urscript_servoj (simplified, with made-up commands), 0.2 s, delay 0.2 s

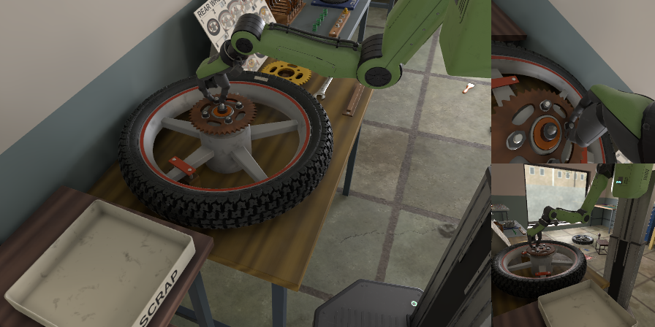R joints 15 12 90 -69 6, 568 -274 175, -2 -14 -99, 99 -13 0, 7, tips 15 32 124, 16 62 125, 7 45 63, -10 42 56. Torso joints 896. Base. Camera 272 550 777, 19 -69 -70, -97 -22 -6
servoj([0.2593, 0.2093, 1.5698, -1.1992, 0.0978])
rq_move(237)
set_thumb([0.015, 0.032, 0.124])
set_index([0.016, 0.062, 0.125])
set_middle([0.007, 0.045, 0.063])
set_ring([-0.010, 0.042, 0.056])
set_torso([0.896])
set_base([0.000, 0.000, 0.0000])

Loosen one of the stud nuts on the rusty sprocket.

servoj([0.2461, 0.2298, 1.6525, -1.2692, 0.2572])
rq_move(227)
set_thumb([0.015, 0.029, 0.123])
set_index([0.016, 0.064, 0.125])
set_middle([0.007, 0.044, 0.065])
set_ring([-0.010, 0.042, 0.058])
set_base([0.000, 0.000, 0.0001])
